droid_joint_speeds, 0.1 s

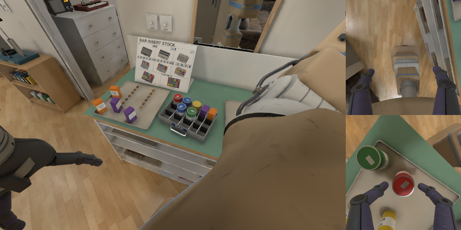R joints 22 122 -114 101 -8 21 17, -90 -633 94, -11 7 -99, 53 85 1, 66, tips 0 -42 146, 0 41 147. L joints 123 -3 -87 101 -84 32 -73, 282 24 310, 0 0 -100, 0 -100 0, 126, tips 0 75 146, 0 -74 147. Torso joints 502. Base. Head -50 48. Camera 69 -64 610, 43 -51 -75, -77 -64 0

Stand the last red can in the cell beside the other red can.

[0.03, -0.06, -0.05, -0.03, 0.03, -0.03, 0.01, 0.58, 0.000, 0.061, 0.000, 0.000, -0.062, 0.000, 0.00, 0.00, 0.00, 0.00, 0.00, 0.00, 0.00, 0.00, 0.000, 0.000, 0.000, 0.000, 0.000, 0.000, 0.000, 0.000, 0.000, 0.00, 0.00, 0.00]
